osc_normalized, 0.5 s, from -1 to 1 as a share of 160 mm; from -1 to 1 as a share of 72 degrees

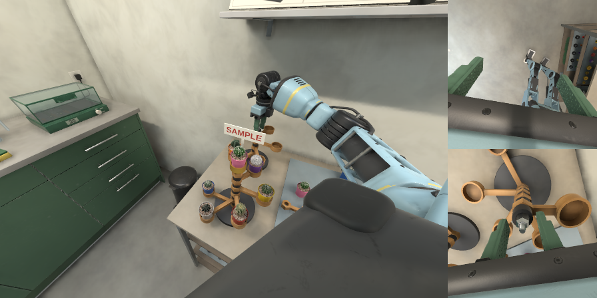R 571 -504 214, 1 0 -100, 25 -97 0, 41. L 335 396 420, 0 0 -100, 26 -97 0, 110. Base. Head -32 40. Camera 150 -45 591, 65 -41 -64, -53 -85 0

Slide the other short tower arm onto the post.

[-0.420, 0.125, 0.010, 0.025, -0.048, 0.358, 0.19, 0.000, 0.000, 0.000, 0.000, 0.000, 0.000, -1.00, 0.000, 0.000, 0.000, 0.000, 0.000]
